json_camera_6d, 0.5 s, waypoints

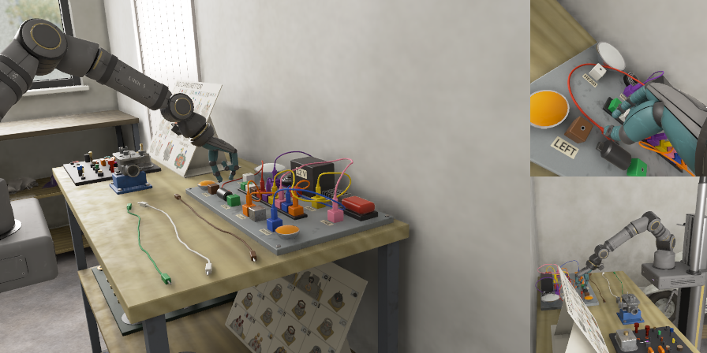R -101 1 1236, 6 96 27, 92 -16 36, 7, tips 12 26 105, 13 54 105, 6 37 62. Base. Camera 378, -6 -96 -26
{"arm": {"position": [-0.101, 0.001, 1.236], "rotation": [-0.386, -0.223, 0.895, 0.920, -0.160, 0.357], "gripper": 0.007, "thumb": [0.012, 0.026, 0.105], "index": [0.013, 0.054, 0.105], "middle": [0.006, 0.037, 0.062]}, "base": [0.000, 0.000, 0.000]}

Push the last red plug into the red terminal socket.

{"arm": {"position": [-0.098, 0.033, 1.242], "rotation": [-0.386, -0.223, 0.895, 0.920, -0.160, 0.357], "gripper": 0.007, "thumb": [0.012, 0.026, 0.105], "index": [0.014, 0.055, 0.106], "middle": [0.006, 0.037, 0.062]}, "base": [0.000, 0.000, 0.000]}
